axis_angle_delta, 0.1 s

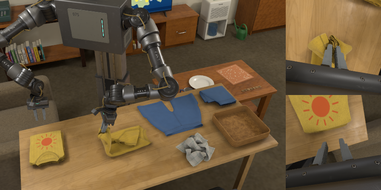R 401 -238 902, 20 4 -98, 52 -85 7, 30. L 409 151 932, 19 -26 -95, -81 -58 0, 8. Base. Camera 1351 639 2037, -74 -21 -64, -28 96 0

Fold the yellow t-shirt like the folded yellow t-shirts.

right position: 0.0 0.0 0.0
left position: -1.6 2.0 0.6; rotation: -0.84 -0.54 0.01 3.3; gripper: 0.6
base: 0.0 0.0 0.0
